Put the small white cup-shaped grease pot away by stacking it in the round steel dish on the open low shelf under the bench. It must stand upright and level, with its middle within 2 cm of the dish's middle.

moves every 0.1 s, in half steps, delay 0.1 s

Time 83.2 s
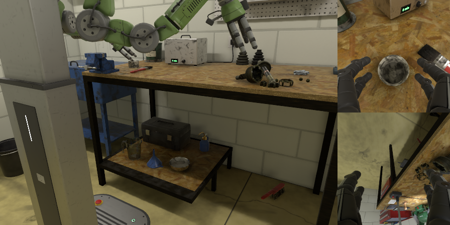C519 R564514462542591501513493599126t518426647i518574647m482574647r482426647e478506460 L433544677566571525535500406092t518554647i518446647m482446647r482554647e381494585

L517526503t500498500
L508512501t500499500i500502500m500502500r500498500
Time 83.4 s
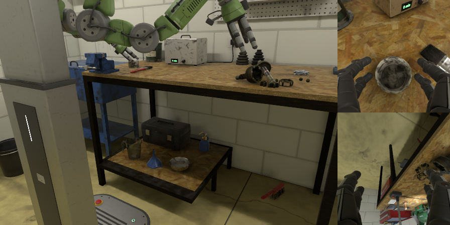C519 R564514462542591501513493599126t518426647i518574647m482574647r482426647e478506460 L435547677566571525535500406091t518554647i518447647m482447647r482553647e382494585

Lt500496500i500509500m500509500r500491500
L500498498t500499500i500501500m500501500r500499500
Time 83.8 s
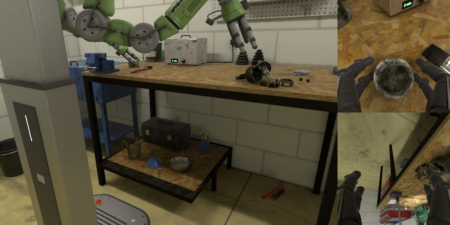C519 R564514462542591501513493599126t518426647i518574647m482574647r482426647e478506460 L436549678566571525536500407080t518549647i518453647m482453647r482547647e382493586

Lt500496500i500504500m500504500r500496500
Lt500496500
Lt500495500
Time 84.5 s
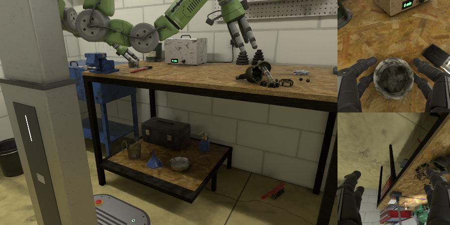C519 R564514462542591501513493599126t518426647i518574647m482574647r482426647e478506460 L436549678566571525536500407066t518543647i518461646m482456647r482544647e382493586

L495476497t500501500
L491454495
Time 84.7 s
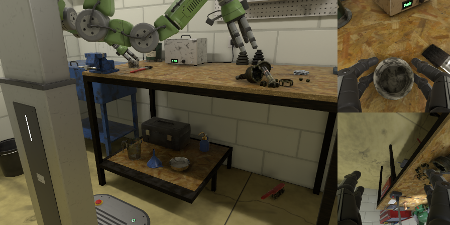C519 R564514462542591501513493599126t518426647i518574647m482574647r482426647e478506460 L436548678566571525536500407067t518543647i518460647m482455646r482545646e382493586

L482434491
L473428486m500501501r500499501e486500488
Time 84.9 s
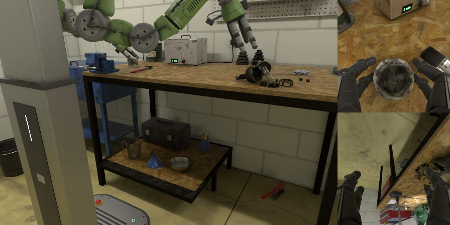C519 R564514462542591501513493599126t518426647i518574647m482574647r482426647e478506460 L434541677566571526536501407071t518544647i518457647m482455646r482545646e381493584

L465430484i500499500e482502491
L460442482
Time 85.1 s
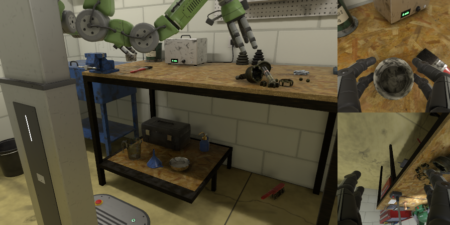C519 R564514462542591501513493599126t518426647i518574647m482574647r482426647e478505460 L432535676566571526536501407071t518544647i518457647m482455646r482545646e381494583

L472468489m500502500r500498500
L489488494
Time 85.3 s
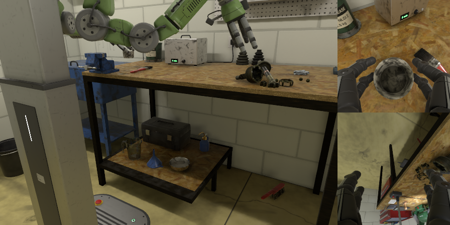C519 R564514462542591501513493599126t518426647i518574647m482574647r482426647e478505460 L427530674566571526536501407072t518544647i518456647m482455647r482545647e378494582

hold
Lm500502500r500498500
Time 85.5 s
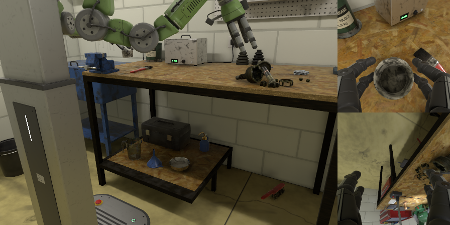C519 R564514462542591501513493599126t518426647i518574647m482574647r482426647e478505460 L427530674566571526536500407072t518544647i518456647m482455647r482545647e378494582

hold
hold
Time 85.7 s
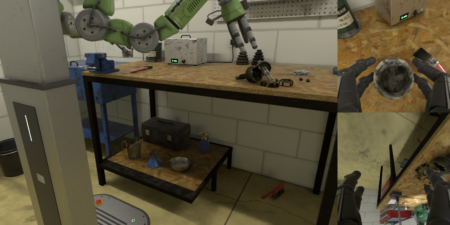C519 R564514462542591501513493599126t518426647i518574647m482574647r482426647e478505460 L427530674566571525536500407072t518544647i518456647m482455647r482545647e378494582

hold
hold
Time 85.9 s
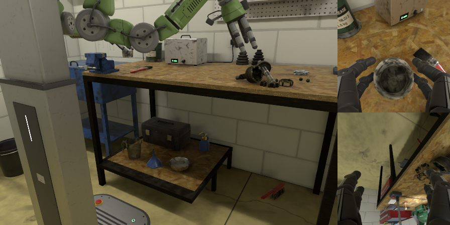C519 R564514462542591501513493599126t518426647i518574647m482574647r482426647e478505460 L427530674566571525536500407072t518544647i518456647m482455647r482545647e378494582

Lm500503500r500497500
L508498488500502500500
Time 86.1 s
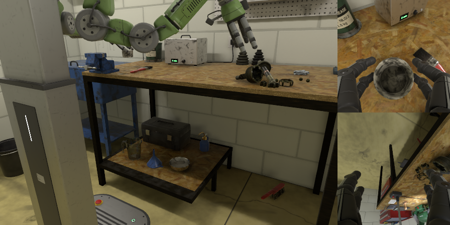C519 R564514462542591501513493599126t518426647i518574647m482574647r482426647e478505460 L427530674566571525536500407072t518544647i518456647m482455647r482545647e378494582

L527496467500506498500
L547494441500510500500
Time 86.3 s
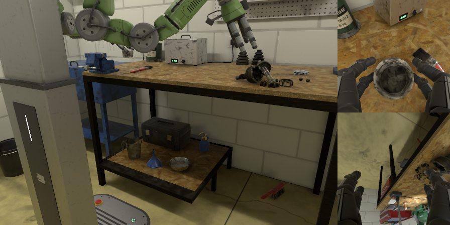C519 R564514462542591501513493599126t518426647i518574647m482574647r482426647e478505460 L429530673566571525535500406072t518544647i518456647m482455647r482545647e378494581

L562494422500512500500
L567492416500514500500
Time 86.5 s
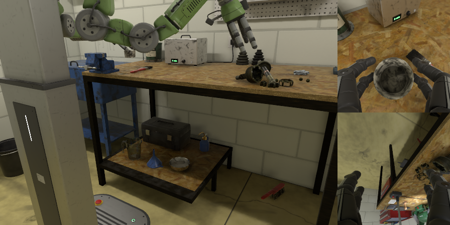C519 R564514462542591501513493599126t518426647i518574647m482574647r482426647e478505460 L434530667567571522531500405072t518544647i518456647m482455647r482545647e380497578

L568494411500514498500
L566494410500516498500m500503499r500497499
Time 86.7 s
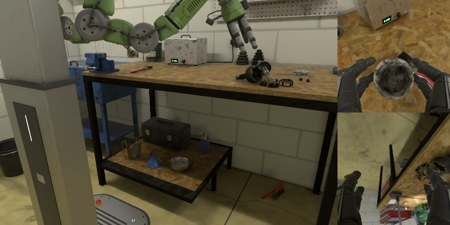C519 R564514462542591501513493599126t518426647i518574647m482574647r482426647e478505460 L441529658568571520527501404072t518544647i518456647m482455647r482545647e382501573

L561496406498516500500
L557494405498516500500
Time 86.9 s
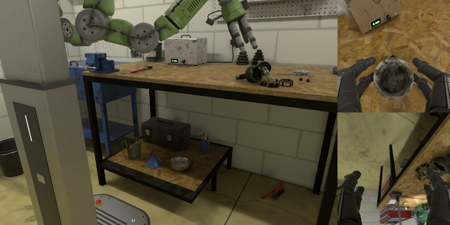C519 R564514462542591501513493599126t518426647i518574647m482574647r482426647e478505460 L448528648569570516522501402072t518544647i518456647m482456646r482544646e385504567

L552494402500514500500m500503500r500497500
L548494400500514498500e511526447
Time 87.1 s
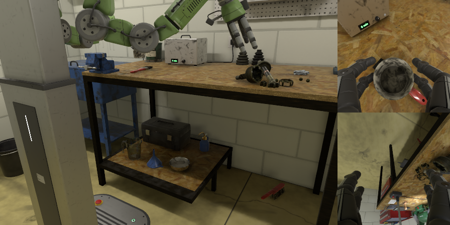C519 R564514462542591501513493599126t518426647i518574647m482574647r482426647e478505460 L454528639570571512517501401072t518544647i518456647m482456646r482544646e386506562

L541494398498516498500e507526448
L535494395498516500500e503524449
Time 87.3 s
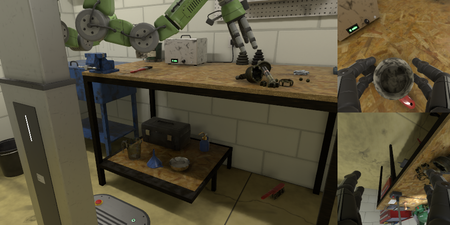C519 R564514462542591501513493599126t518426647i518574647m482574647r482426647e478506460 L460527625571570508511501401072t518544647i518456647m482455646r482544646e388511553

L530494393498516500500
L524494390500516500500
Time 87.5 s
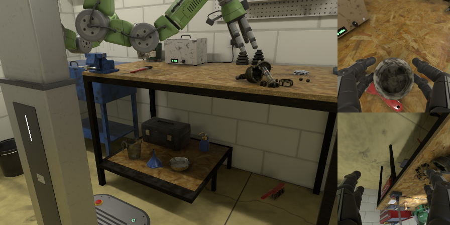C519 R565514462542591501513493599126t518426647i518574647m482574647r482426647e478505460 L463527614571571505506501400072t518544647i518456647m482455646r482544646e388513547

L518494389500516498500
L511494388498516498500m500504501r500496501
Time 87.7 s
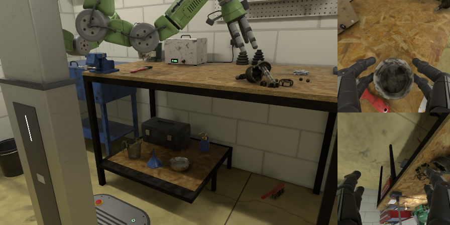C519 R565514462542591501513493599126t518426647i518574647m482574647r482426647e478505460 L465526606571571503502501400072t518544647i518456647m482455646r482544646e387514544

L503494390498516500500
L495494389498516500500
